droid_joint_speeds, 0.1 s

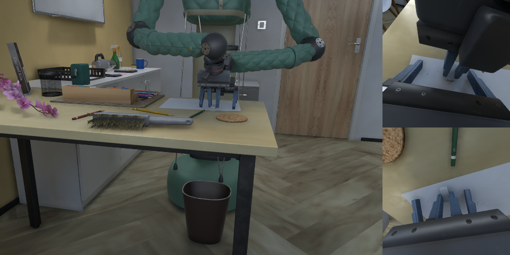R joints 39 9 -61 74 49 -97 53, 706 88 758, -24 1 -97, -1 -100 -1, 16. L joints 19 31 -58 102 -12 -61 68, 705 101 756, 75 -1 -66, -1 -100 0, 109. Torso joints 858. Base. Camera 1739 188 958, -95 -17 -27, -18 98 2

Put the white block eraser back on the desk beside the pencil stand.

[0.05, -0.17, -0.06, -0.15, -0.01, 0.03, 0.06, 1.00, 0.00, 0.00, 0.00, 0.00, 0.00, 0.00, 0.00, 0.00, -0.001, 0.000, -0.002, -0.01]
